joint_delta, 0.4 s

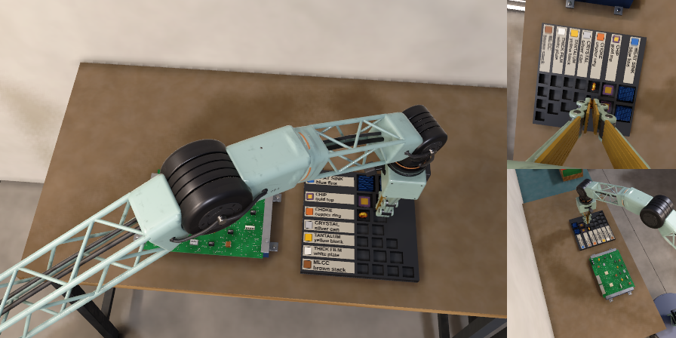R joints 60 65 48 0 67 31, 561 -910 930, -1 1 -100, 100 -1 -1, 6. Torso joints 153. Base. Camera -82 -637 2223, 49 4 -87, 7 -100 -1

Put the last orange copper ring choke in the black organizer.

R500504504499487500494 B500500500
